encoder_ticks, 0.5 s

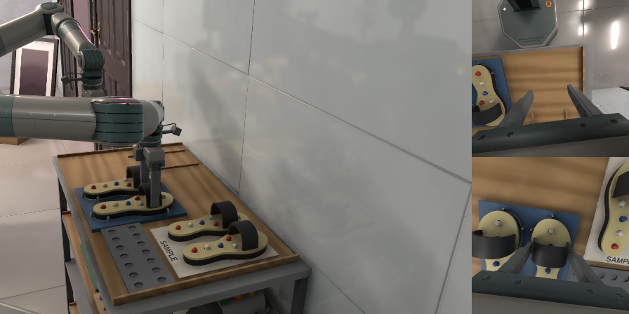R joints 97 42 -108 110 -89 76 -113, 568 -213 61, 0 0 -100, 0 -100 0, 87. L joints 111 37 -112 124 -81 74 85, 487 160 136, 1 0 -100, -5 100 0, 86. Torso joints 652. Base. Camera 174 -1456 726, 44 81 -38, 89 -45 7
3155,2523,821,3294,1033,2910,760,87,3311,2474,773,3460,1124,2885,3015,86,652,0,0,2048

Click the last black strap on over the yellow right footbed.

3163,2523,813,3299,1038,2905,762,77,3312,2475,773,3461,1125,2886,3016,86,652,0,0,2048
